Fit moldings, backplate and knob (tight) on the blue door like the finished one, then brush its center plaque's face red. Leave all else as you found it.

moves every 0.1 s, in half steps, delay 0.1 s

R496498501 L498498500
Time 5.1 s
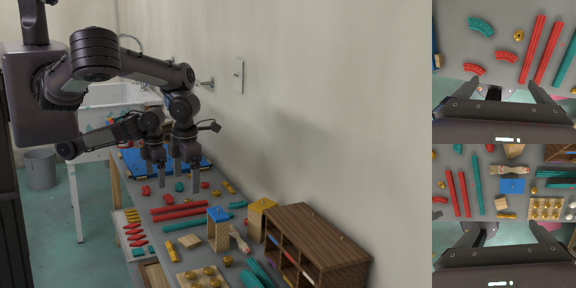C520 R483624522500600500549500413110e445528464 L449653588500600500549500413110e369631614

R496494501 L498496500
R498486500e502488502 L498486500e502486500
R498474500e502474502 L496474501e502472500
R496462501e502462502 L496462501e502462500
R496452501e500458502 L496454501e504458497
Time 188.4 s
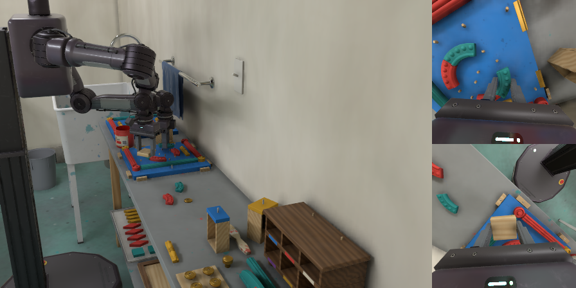C520 R430652646500600500407500537051e441551581 L440666706500600500511500599028e353613701

L498502498
L498504498
L496510501
L496512501
L498508500
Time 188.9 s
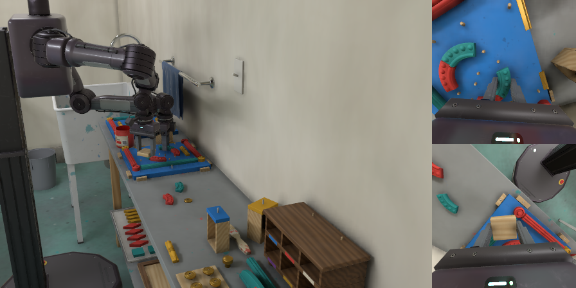C520 R430652646500600500407500537051e441551581 L440669705500600500511500599028e353613700

L498502500
hold
hold
L498500500500500500510
L498500500500500500506
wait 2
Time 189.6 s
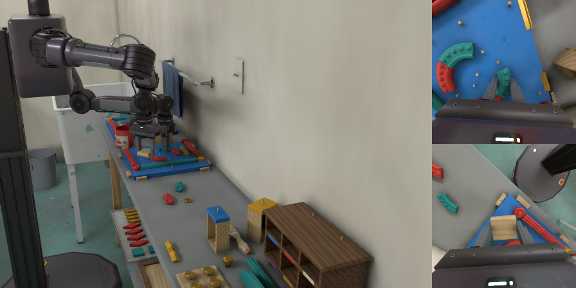C520 R430652646500600500407500537051e441551581 L440670705500600500511500599035e353613700

hold
L496500499
L496486499
L496458501
L482432501499504496500
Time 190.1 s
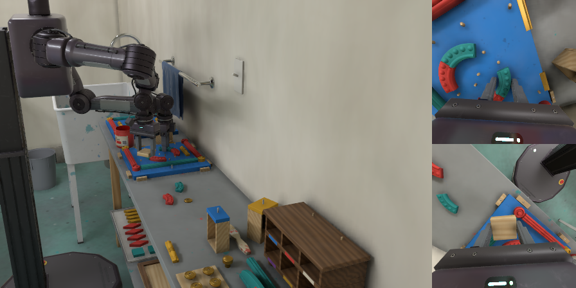C520 R430652646500600500407500537051e441551581 L440668705500600500511500599034e353613700

L451426499501508494500e452516542
L445444496501508494500e451516538
L469472498e483504521
L492492499500502500500e507496509
L484498498502504498494
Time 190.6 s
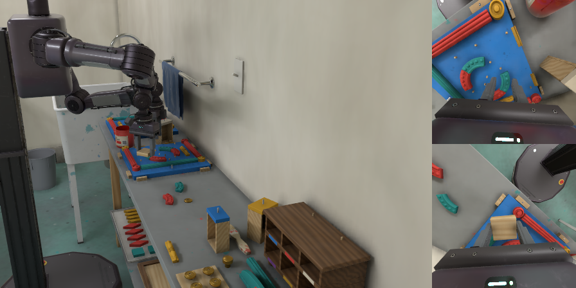C520 R430652646500600500407500537051e441551581 L432654704504600501516499599034e345616710

L441494495503512493500
R497500509 L402488490502518488500
R499506533 L387486489502520486500
R507514560 L392486480500526486500
R514520583 L407480461498534484500
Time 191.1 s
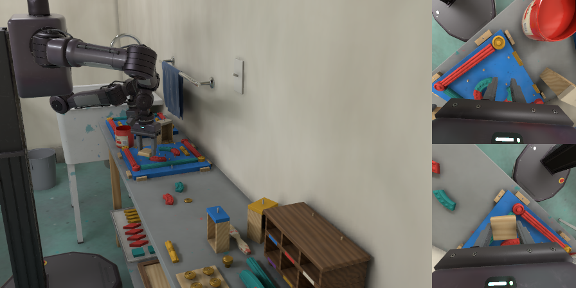C520 R431654653500600500407500537051e442552588 L409651701515599501532494594028e318617716

R518526594 L432472437494542485500
R518526596 L465464412490550485500
R518526596 L495458396488552488500
R518524594 L510456389487552492500
R515522585 L516456390485554494500
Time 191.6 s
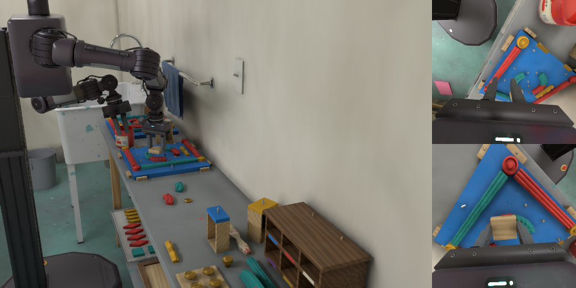C520 R436661677500600499407500537051e440557609 L400643680524596484567495574028e306617710

R512516567 L514456393485552496500
R506510544 L512460401485546496500
R503504518 L508468420488536498500e543502451
R500500502502498500500 L504478445492526499500e539502474
L500490474
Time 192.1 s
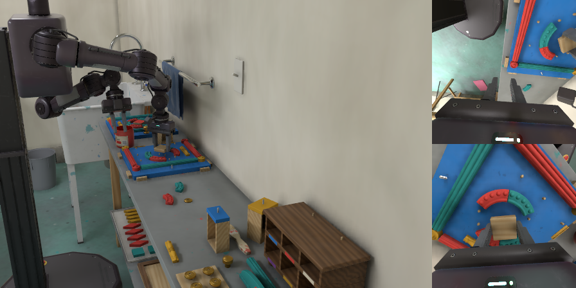C520 R439664690500600500407500537051e435561625 L404633655516592464591500541028e317619695

hold
hold
hold
L498498500
hold
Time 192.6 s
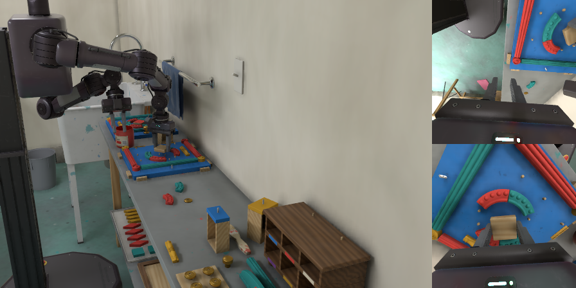C520 R439664690500600500407500537051e435561625 L404632653515591462592500538028e320619693

R499500496
R499506494500502498500
R497516496
R498522498500500500500
R498522500
R498516500
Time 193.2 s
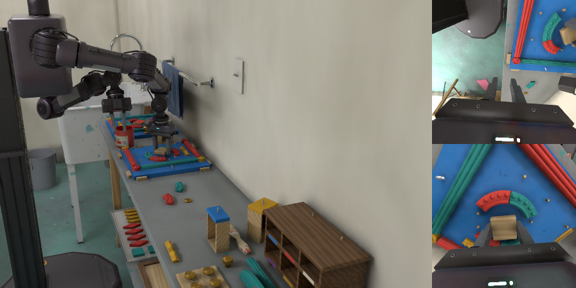C520 R439668689500600500407500537051e435563625 L404632653515591462592500538028e320619693

R498508500
hold
hold
R498500500500500500510
R498500500500500500506
hold
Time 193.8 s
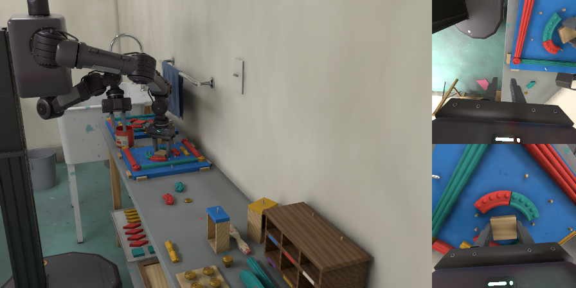C520 R439670689500600500407500537051e434564625 L404632653515591462592500538028e320619693

hold
R497490496
R499462492
R504444475500494500500
R514456433500486500500
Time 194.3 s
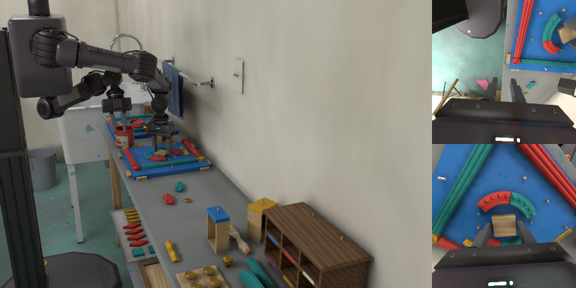C520 R439663687500600500406500535057e437560621 L404632653515591462592500538028e320619693

R521480398500478500482
R523496383500476500500e524474403
R523502381500476500500e516472401
R523502383500474500500
R523502385500474500500
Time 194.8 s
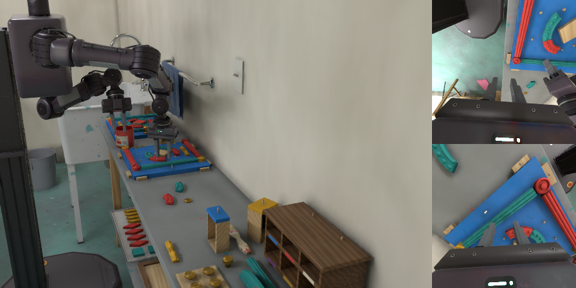C520 R446661657501600500401500513039e442552594 L404632653515591462592500538028e320619693

R523502385500476500500
R523502385498476500500
R523504385498474500500
R523504385500474500500e468496408
R523502383500476500500e460500407
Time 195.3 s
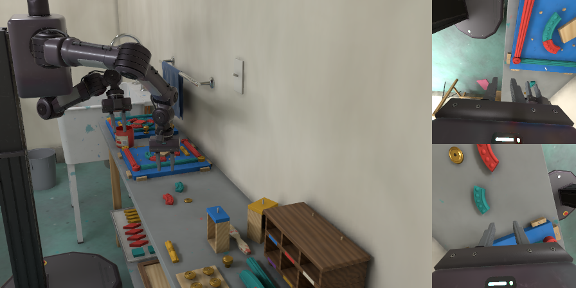C520 R452662628500600500400500492039e439548573 L404632653515591462592500538028e320619693

R521502386500476500500e455508416
R522504388498474500500
R521502398498476500500
R518500418500482500500
R510500444500488500500
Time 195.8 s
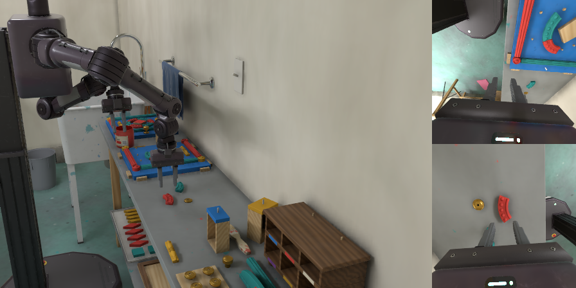C520 R459663596500600500405500469039e425548548 L404632653515591462592500538028e320619693

R502498475
hold
hold
hold
hold
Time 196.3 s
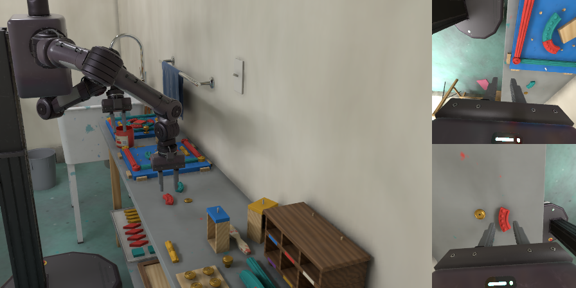C520 R460663593500600500406500466039e424548546 L404632653515591462592500538028e320619693

R496498501
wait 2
R499526504
R499552506
R497554505
R499538504500500498461
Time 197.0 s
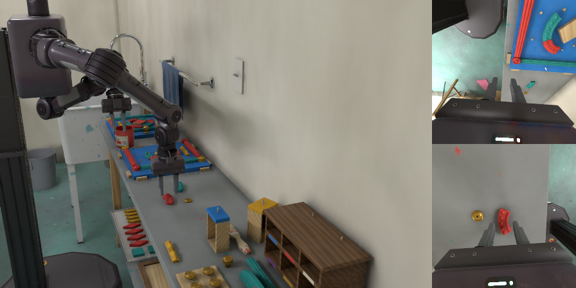C520 R460671593499600500406500466039e427551550 L404632653515591462592500538028e320619693

R498518502
R498504500
hold
hold
hold
